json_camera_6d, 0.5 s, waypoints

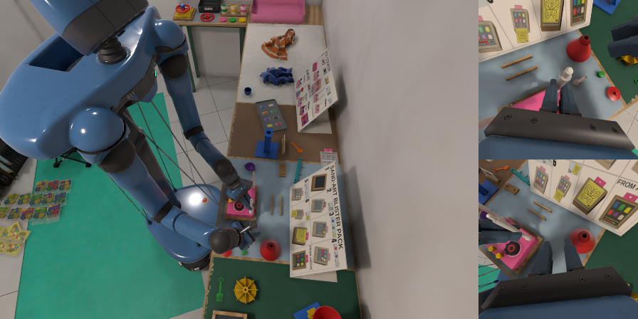R 59 288 1050, 54 8 84, 59 67 -45, 26. L 48 203 1152, 51 76 40, -66 64 -39, 11. Base. Camera 1191, -3 -55 -84
{"right": {"position": [0.059, 0.288, 1.050], "rotation": [0.594, -0.741, -0.313, 0.593, 0.667, -0.451], "gripper": 0.026}, "left": {"position": [0.048, 0.203, 1.152], "rotation": [0.558, 0.063, -0.827, -0.657, 0.643, -0.394], "gripper": 0.011}, "base": [0.000, 0.000, 0.000]}

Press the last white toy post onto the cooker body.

{"right": {"position": [0.059, 0.288, 1.050], "rotation": [0.594, -0.741, -0.313, 0.593, 0.667, -0.451], "gripper": 0.026}, "left": {"position": [0.047, 0.208, 1.160], "rotation": [0.566, 0.058, -0.822, -0.650, 0.645, -0.402], "gripper": 0.000}, "base": [0.000, 0.000, 0.000]}
